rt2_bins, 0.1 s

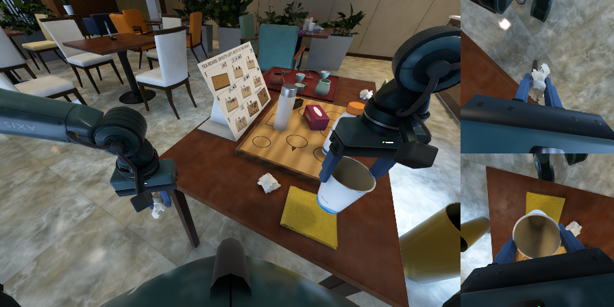R 330 -232 914, -1 0 -100, 8 100 0, 77. L 332 169 813, 0 0 -100, -17 99 0, 26. Base. Head 0 43. Camera 113 1 1178, 73 0 -68, 0 -100 0

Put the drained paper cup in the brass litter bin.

0 128 128 128 128 128 128 79 128 128 128 128 128 128 204 108 119 121 128 128
